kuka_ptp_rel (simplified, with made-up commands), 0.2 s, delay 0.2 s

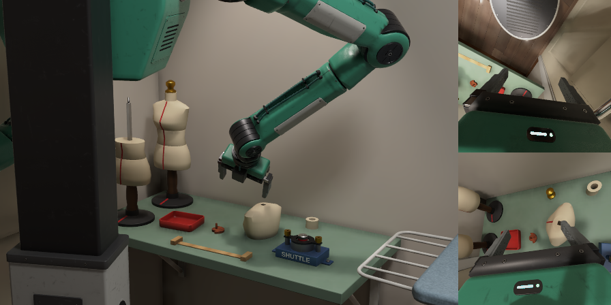R joints 61 47 -123 111 -11 -55 -43, 481 -219 140, 66 13 -74, -16 -94 -31, 110. L joints -17 3 -23 129 -4 -111 22, 297 134 199, 0 0 -100, 0 100 0, 110. Torso joints 899. Base. Camera -1189 -468 659, 95 16 -25, 17 -99 1

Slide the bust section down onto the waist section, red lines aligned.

R: PTP_REL {A1 0.11, A2 -2.24, A3 0.89, A4 -1.75, A5 8.68, A6 -4.48, A7 -1.14}
R: GRIP(110.0)
